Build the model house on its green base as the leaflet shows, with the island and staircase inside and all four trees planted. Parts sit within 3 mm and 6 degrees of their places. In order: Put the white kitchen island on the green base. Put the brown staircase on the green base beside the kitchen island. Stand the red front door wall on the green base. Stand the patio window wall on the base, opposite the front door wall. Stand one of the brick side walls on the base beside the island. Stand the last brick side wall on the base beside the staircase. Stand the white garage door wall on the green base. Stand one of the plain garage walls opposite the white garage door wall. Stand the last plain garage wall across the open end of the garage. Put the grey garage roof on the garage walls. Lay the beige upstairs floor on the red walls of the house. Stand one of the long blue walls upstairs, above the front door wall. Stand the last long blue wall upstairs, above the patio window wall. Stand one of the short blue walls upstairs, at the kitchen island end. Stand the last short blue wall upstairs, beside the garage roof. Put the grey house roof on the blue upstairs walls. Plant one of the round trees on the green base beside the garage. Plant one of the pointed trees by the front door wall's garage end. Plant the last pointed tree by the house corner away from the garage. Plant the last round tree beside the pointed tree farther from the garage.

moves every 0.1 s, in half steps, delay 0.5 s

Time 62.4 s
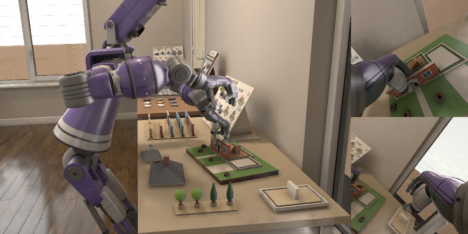C516 R537570533538591519581458540034t515522624i524571626m506571626r490540566e428547500 L542631614492599493406491467015t515469625i524439625m506438625r490460566e502578682

Lt501489496i498506498m499505498r500500497
Lt501490497i499505498r500499497
L500494500t501492497m500504498
L500486500i499504499m500504499r500499497
L501474502t501491498e507482502
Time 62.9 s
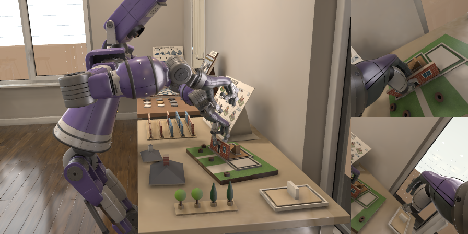C516 R537570533538591519581458540034t515522624i524571626m506571626r490540566e428547500 L542631614492599493406491467012t515467624i524440625m507440625r490460562e502578682

L503460503t501489497i499505498m500505498r500499498e509474505
L504462502t501488497i499507498
L503482500m500506498r500498499
L500496500m499506498
Lt501489497
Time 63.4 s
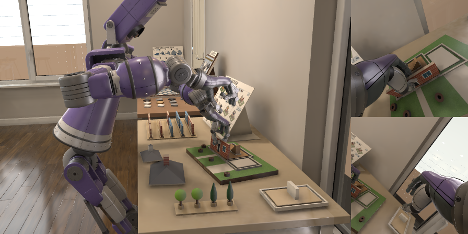C516 R537570533538591519581458540034t515522624i524571626m506571626r490540566e428547500 L542629614492599493406491467013t515468623i523440625m506440625r490459557e502576683

Lt501491497i499506498m499505498
Lt501492498i500505499m500504499
hold
Lt501493498
Li499504498m500503498
